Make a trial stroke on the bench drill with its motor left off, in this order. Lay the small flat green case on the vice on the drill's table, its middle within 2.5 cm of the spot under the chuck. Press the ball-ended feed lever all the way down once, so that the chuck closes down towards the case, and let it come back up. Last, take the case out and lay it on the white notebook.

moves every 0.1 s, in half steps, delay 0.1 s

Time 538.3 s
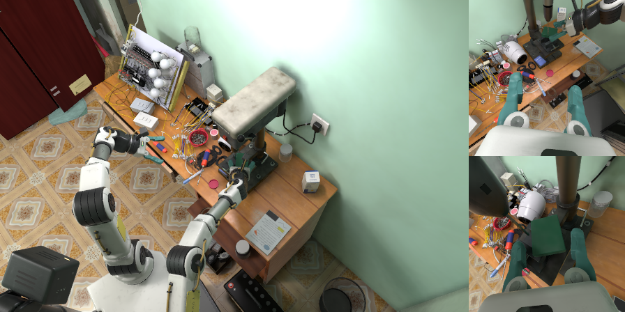C559 R494802422509554584599500490072e455749312 L424767417579561513498523403072e400707338

hold
hold
hold
hold
R505494490
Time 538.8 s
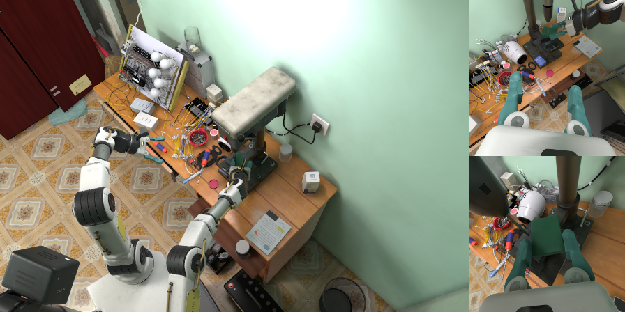C559 R494802422509554584599500490049e455749312 L424767417579561513498523403072e400707338

R513486478
R532482462502500499490
R555482447502502499500
R563490429500506500500
R554500411498512501500
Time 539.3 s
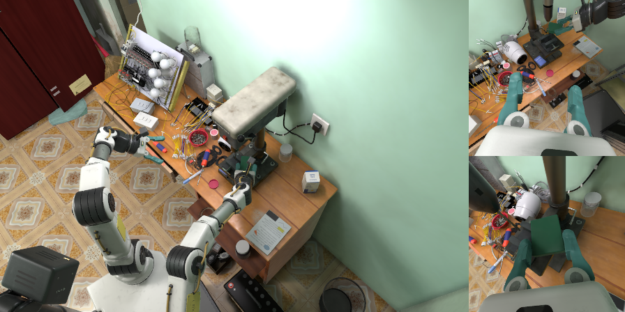C559 R500799415509554584599500489049e456743310 L424767417579561513498523403072e400707338

R540510399500516500500
R532514393500520500500
R528520395500520500500e474466476
R528528395498520501500e472478483
R525538403498518501500
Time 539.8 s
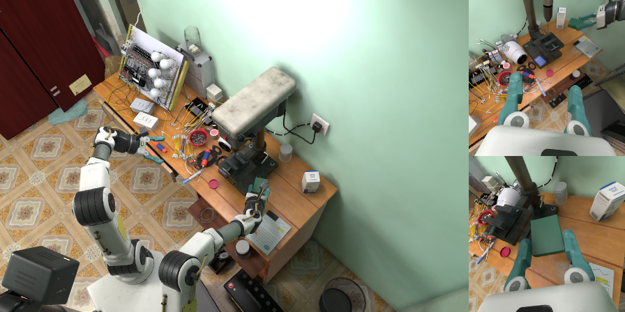C559 R511802391521553582597500475048e454731302 L424767417579561512498523403072e400707338

R522552412500516500500
R518566424500510500500
R515578439500506500500
R515582449
R511582457
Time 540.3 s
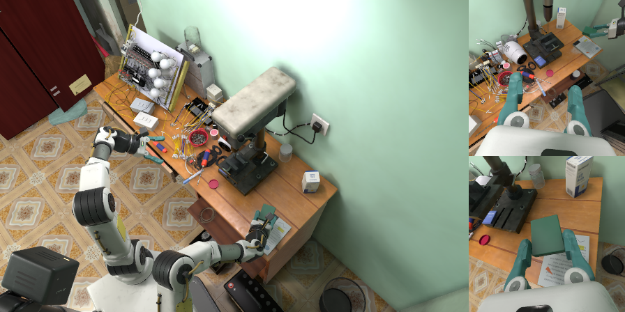C559 R517816370530554579594500465048e450734304 L424767417579561513498523403072e400707338

R506570466
R504552473
R502530484
hold
R499502496
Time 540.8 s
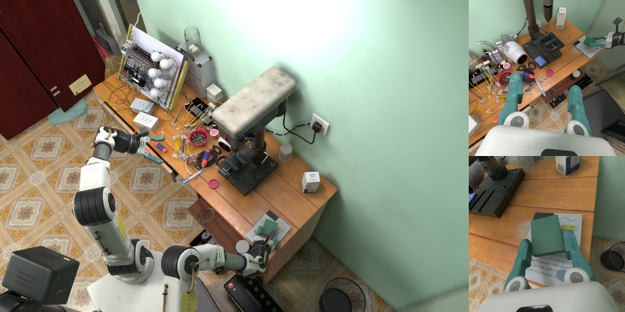C559 R519832362530554579593500464048e452746311 L424767417579561513498523403072e400707338

hold
hold
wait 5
R500496500
hold
hold
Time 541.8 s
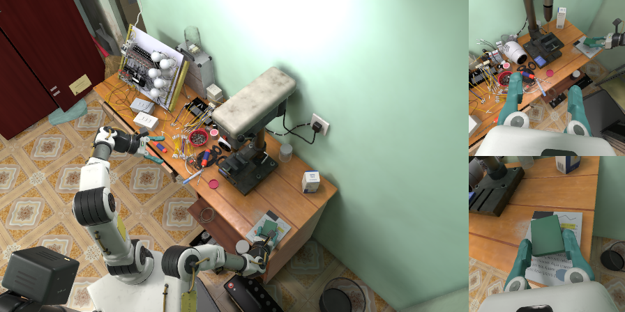C559 R519833362530554579593500464048e452746311 L424767417579561513498523403072e400707338

hold
R499514498
R499528498
R501528497
R500520496
R499510496
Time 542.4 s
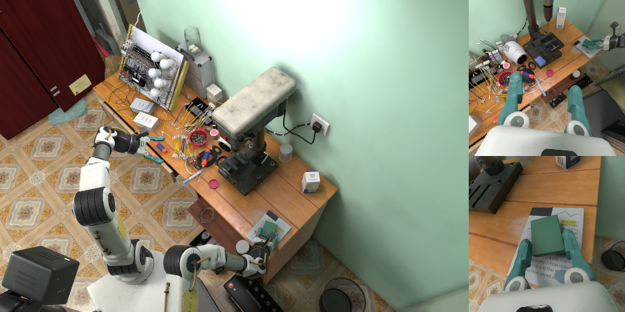C559 R519837363530554579593500464048e453750313 L424767417578561513498523403072e400707338

hold
hold
R499498498500500500524
hold
hold
hold
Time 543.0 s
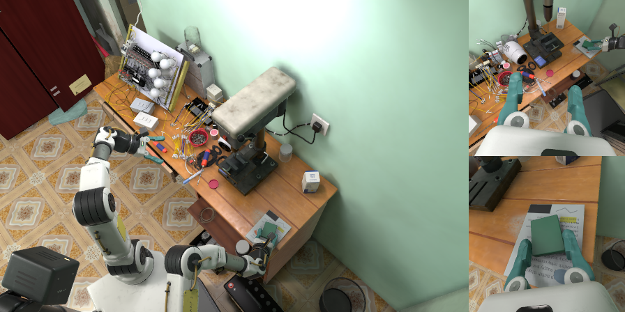C559 R519839362530554579593500464060e453751313 L424767417579561513498523403072e400707338

hold
hold
R499498496
R495490487
R491478476
R489452470
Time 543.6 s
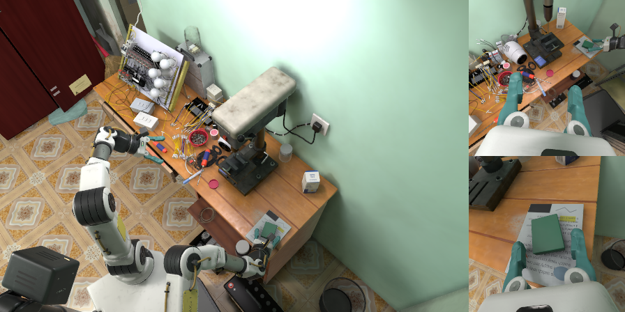C559 R518838361530554579593500464072e453750313 L424767417579561513498523403072e400707338

R489432472
R490424474
R491426476
R493442481
R497460486
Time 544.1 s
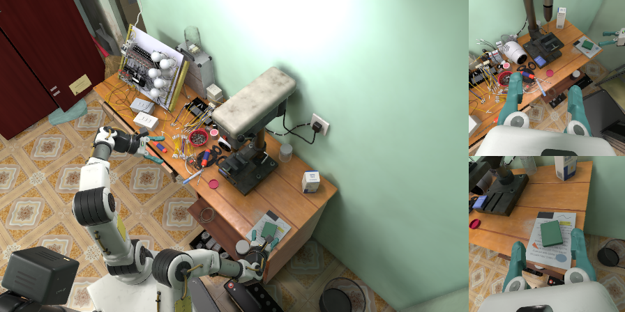C559 R515821354530554579593500464072e449736305 L424767417579561512498523403072e400707338

R499480492
R499492496
hold
hold
hold
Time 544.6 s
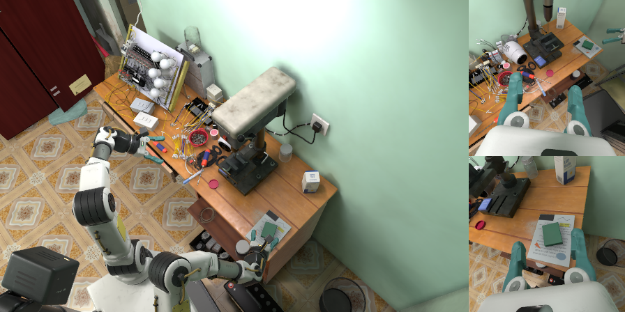C559 R515817353530554579593500464072e448731302 L424767417579561513498523403072e400707338

hold
hold
hold
hold
hold
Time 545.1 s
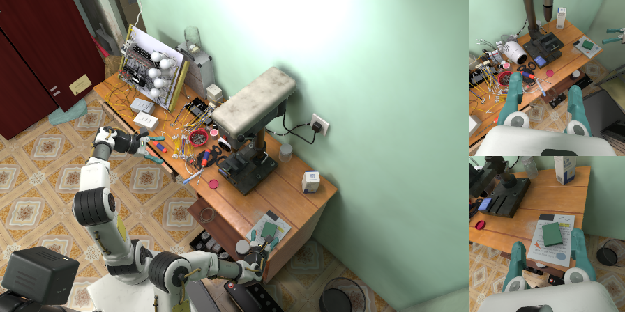C559 R515817353530554579593500464072e448731302 L424767417579561513498523403072e400707338

hold
hold
hold
hold
hold
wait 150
done
